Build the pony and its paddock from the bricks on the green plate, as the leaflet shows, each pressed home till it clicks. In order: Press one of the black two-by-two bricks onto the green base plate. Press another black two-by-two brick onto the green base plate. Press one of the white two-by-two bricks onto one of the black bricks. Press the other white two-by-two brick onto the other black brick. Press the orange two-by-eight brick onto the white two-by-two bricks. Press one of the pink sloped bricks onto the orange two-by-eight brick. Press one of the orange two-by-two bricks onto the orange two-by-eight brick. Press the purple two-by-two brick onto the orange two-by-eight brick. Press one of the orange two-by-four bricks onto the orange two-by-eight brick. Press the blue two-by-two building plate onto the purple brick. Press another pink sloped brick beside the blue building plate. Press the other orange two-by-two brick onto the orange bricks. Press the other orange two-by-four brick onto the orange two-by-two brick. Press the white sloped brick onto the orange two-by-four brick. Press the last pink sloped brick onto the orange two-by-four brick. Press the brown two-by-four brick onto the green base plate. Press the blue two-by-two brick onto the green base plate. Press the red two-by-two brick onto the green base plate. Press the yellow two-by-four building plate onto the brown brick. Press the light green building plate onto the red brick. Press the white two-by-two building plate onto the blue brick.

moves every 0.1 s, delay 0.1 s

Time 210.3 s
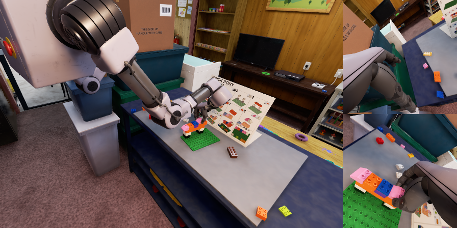C533 R548633447501600501451500587026t515525624i522567625m505566625r488543556l472541551e499582378 L436573513500600500434500425096t515512623i526395624m505394625r484394622l460398603e398588453

hold
Rt500500499i500501500m500501500
R501499499i500501500
R501493499t500496500i500505500m500505500
R501487498t500493501i501510500m500509500r500498504l500498504
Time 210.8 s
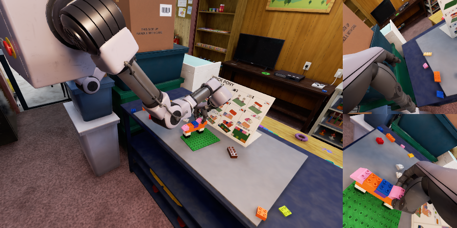C533 R548633447501600501451500587030t515523624i522569625m505568625r488543556l472541551e499582378 L436573513500600500434500425096t515512623i526395624m505394625r484394622l460398603e398588453

R503480491501503500500t500491501i501511500m500511500r500497506l500499504
R506477481500505500500t500491500i501511500m500511500r500497507l500499504
R511483467500508500500t500493500r500499506l500499504
R515492457500511500500i500502500m500503500l500499504
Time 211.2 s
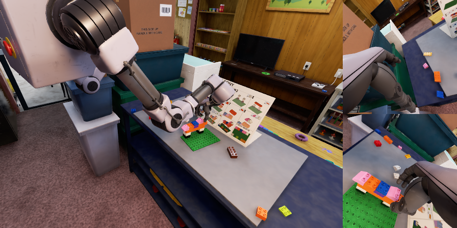C533 R550626442501600501454500589051t514514624i524581625m505580625r489540562l473539555e500583373 L436573513500600500434500425096t515512623i526395624m505394625r484394622l460398603e398588453

R516502450500513500500l500499503
R516507450500513501500
R516510451500513501500
R516511451500513500500l500500501
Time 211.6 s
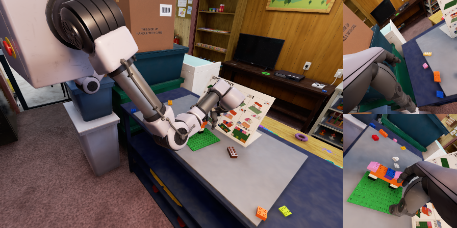C533 R556625423501600501470500596058t514510624i524583625m505583625r489540565l473538559e504585350 L436573513500600500434500425096t515512623i526395624m505394625r484394622l460398603e398588453

R516511451500513500500
R516511451500513500500
R517511451500513500500
R516511451500513500500
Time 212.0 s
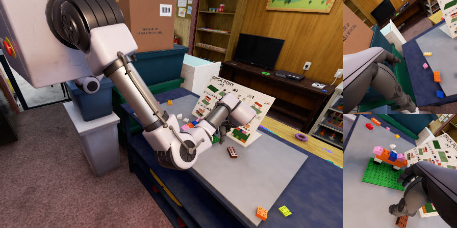C533 R564629403501600500489500599058t514510624i524583625m505583625r489540565l473538560e507579327 L436573513500600500434500425096t515512623i526395624m505394625r484394622l460398603e398588453

R516511450500513500500
R516511451500512500500
R517511451500512500500
R516511452500512500500
